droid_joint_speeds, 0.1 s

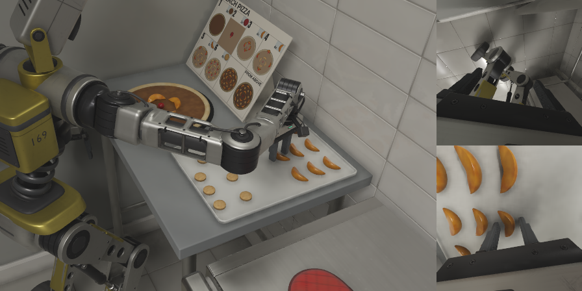R joints 72 81 -72 89 87 -90 -66, 404 -495 878, 0 0 -100, -96 28 0, 41. L joints -23 17 -11 131 26 -102 59, 212 164 682, -6 -23 -97, 59 -79 16, 110. Torso joints 347. Base. Camera -603 -869 1722, 68 39 -62, 52 -85 4

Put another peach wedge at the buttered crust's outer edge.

[0.00, 0.00, 0.00, 0.00, 0.00, 0.00, 0.00, 0.83, 0.00, 0.00, 0.00, 0.00, 0.00, 0.00, 0.00, 0.00, 0.000, 0.000, 0.000, 0.00]
